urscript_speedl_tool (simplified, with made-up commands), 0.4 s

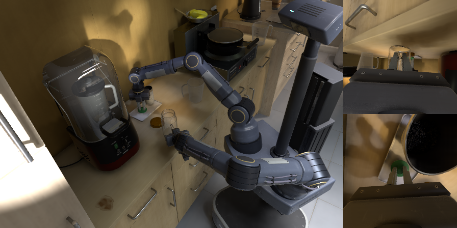R -243 928 1132, 0 100 0, 100 0 -6, 16. L -61 915 886, -24 58 78, -96 0 -30, 12. Base. Camera 957, -5 66 75, 100 8 0

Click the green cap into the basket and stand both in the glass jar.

right: speedl(in_tool([0.001, 0.000, -0.074, 0.00, 0.00, 0.00]), a=5)
right: rq_move(255)
left: speedl(in_tool([0.000, 0.000, 0.000, 0.00, 0.00, 0.00]), a=5)
left: rq_move(255)
set_base([0.000, 0.000, 0.000])
